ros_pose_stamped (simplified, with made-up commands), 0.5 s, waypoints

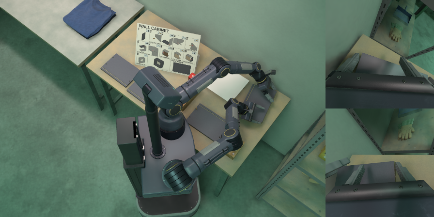R 614 204 68, 84 -13 -53, -37 -85 -38, 81. L 723 336 74, 57 -51 -65, -43 -86 29, 106. Base. Camera 15 -620 1924, 0 45 -89, 99 -9 -4
right_pose: {position: {x: 0.6137, y: 0.2045, z: 0.0683}, orientation: {x: -0.833, y: 0.267, z: -0.479, w: 0.077}}
right_gripper: {position: 0.0812}
left_pose: {position: {x: 0.7231, y: 0.3365, z: 0.0744}, orientation: {x: 0.895, y: -0.149, z: 0.356, w: 0.223}}
left_gripper: {position: 0.1057}
base: {forward: 0.0000, left: 0.0000, turn_left: 0.000}

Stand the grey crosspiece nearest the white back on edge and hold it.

right_pose: {position: {x: 0.5845, y: 0.2339, z: 0.1346}, orientation: {x: -0.831, y: 0.264, z: -0.482, w: 0.092}}
right_gripper: {position: 0.0796}
left_pose: {position: {x: 0.6880, y: 0.3515, z: 0.1371}, orientation: {x: 0.894, y: -0.150, z: 0.349, w: 0.239}}
left_gripper: {position: 0.1040}
base: {forward: 0.0001, left: 0.0001, turn_left: -0.001}
